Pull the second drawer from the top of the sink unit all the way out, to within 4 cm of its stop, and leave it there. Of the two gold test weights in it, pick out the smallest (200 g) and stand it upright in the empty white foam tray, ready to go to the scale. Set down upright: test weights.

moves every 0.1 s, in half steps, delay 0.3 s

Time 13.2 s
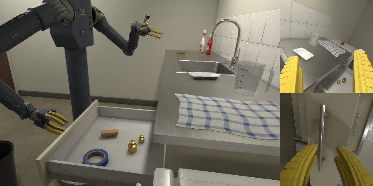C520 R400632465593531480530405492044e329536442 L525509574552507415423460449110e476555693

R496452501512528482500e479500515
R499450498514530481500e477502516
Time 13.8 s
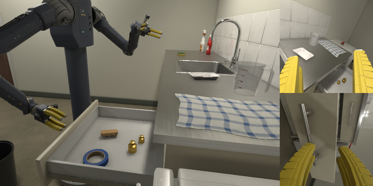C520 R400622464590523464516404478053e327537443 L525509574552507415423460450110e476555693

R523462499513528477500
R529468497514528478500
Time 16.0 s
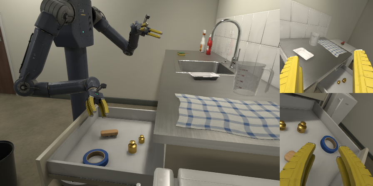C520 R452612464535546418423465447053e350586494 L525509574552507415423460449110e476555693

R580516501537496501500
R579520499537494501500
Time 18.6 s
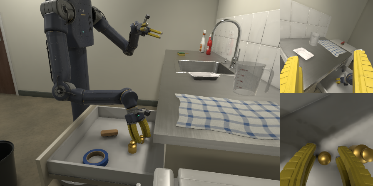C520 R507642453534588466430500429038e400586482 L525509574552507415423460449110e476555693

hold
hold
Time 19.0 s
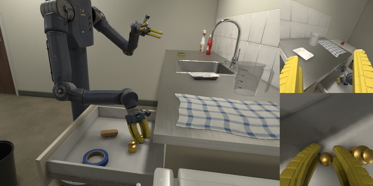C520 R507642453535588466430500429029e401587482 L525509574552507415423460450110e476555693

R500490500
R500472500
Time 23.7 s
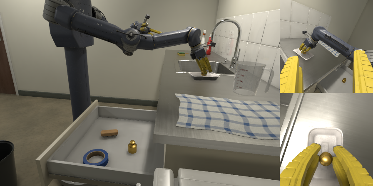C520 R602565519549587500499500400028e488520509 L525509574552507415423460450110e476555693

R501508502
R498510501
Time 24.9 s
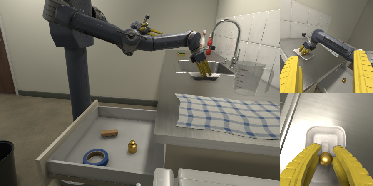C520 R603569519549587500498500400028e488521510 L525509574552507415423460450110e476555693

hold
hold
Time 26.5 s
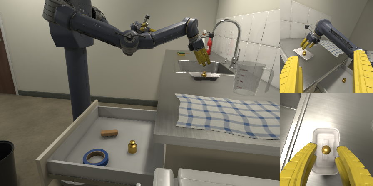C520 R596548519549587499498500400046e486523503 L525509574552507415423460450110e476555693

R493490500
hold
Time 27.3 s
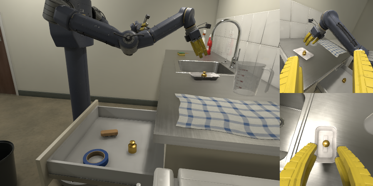C520 R592539519549587500498500400046e486523502 L525509574552507415423460450110e476555693

hold
hold
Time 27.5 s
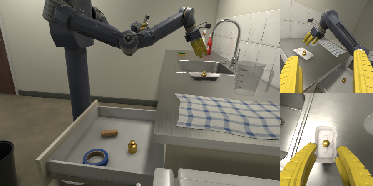C520 R592539519549587500498500400046e486523502 L525509574552507415423460450110e476555693

hold
hold
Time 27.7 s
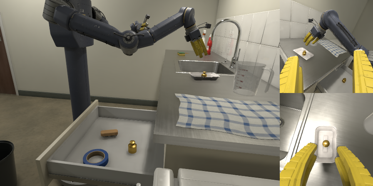C520 R592539519549587500498500400046e486523502 L525509574552507415423460450110e476555693

hold
hold
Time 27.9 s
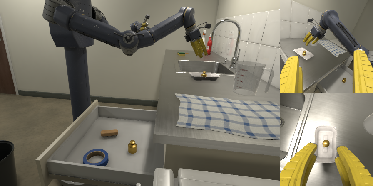C520 R592539519549587500498500400046e486523502 L525509574552507415423460450110e476555693

hold
hold
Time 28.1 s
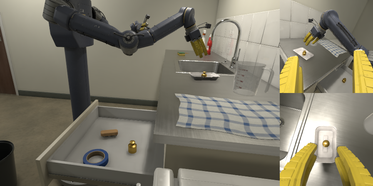C520 R592539519549587500498500400046e486523502 L525509574552507415423460450110e476555693

done
